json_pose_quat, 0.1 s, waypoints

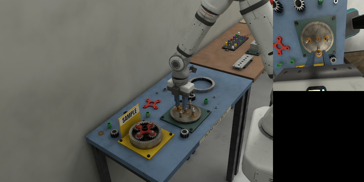R 465 -45 88, -1 0 -100, -96 28 1, 26. Base. Camera 143 881 814, 42 -73 -54, -89 -44 -11
{"arm": {"position": [0.465, -0.045, 0.088], "rotation": [0.002, 0.598, -0.802, -0.004], "gripper": 0.026}, "base": [0.000, 0.000, 0.000]}

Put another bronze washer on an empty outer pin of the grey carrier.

{"arm": {"position": [0.466, -0.044, 0.078], "rotation": [0.003, 0.601, -0.799, -0.003], "gripper": 0.016}, "base": [0.000, 0.000, -0.001]}
